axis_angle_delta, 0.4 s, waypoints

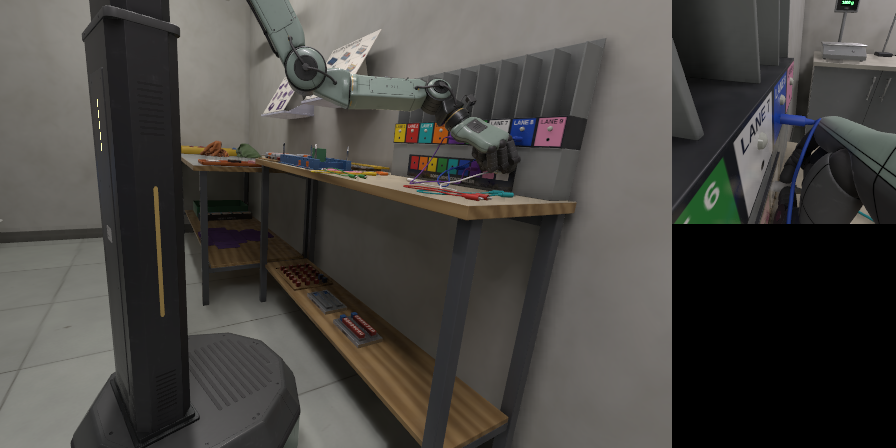R 589 -510 901, 51 -19 -84, -35 -94 0, 0, tips 18 45 128, 24 68 133, 8 54 76, -14 52 67. Base. Camera -310 -828 934, 69 69 -23, 72 -69 7

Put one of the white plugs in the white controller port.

position: 1.3 -0.1 0.4; rotation: 0.21 0.31 0.93 1.0; gripper: 0.0; thumb: 0.7 2.2 -1.3; index: 0.6 -2.4 -1.8; middle: 0.0 0.0 0.1; ring: 0.0 0.0 0.1
base: 0.0 0.0 0.0
